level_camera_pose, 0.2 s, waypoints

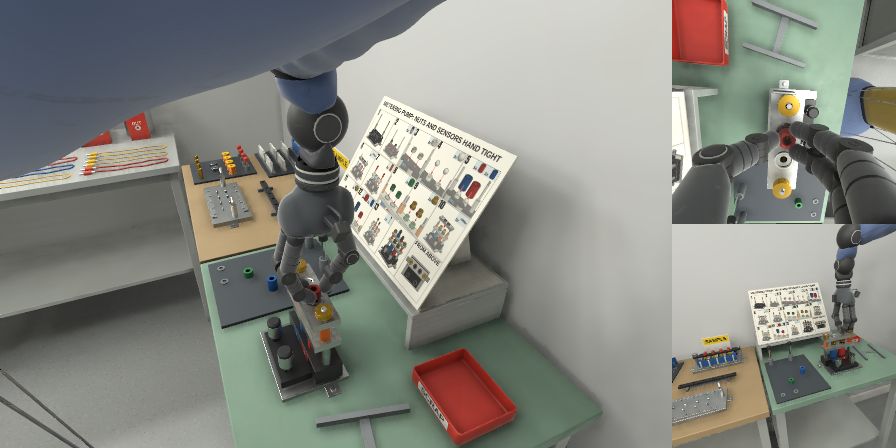R -39 408 478, -5 100 -1, -92 -5 -39, 10, tips 0 -16 176, 15 16 178, -15 17 177. Camera 1435, -1 53 85, 100 2 0
R490602369495600499408495461010t500500500i500500500m500500500

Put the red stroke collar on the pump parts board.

R489596370495600499408495461000t500506498i500496499m500496499
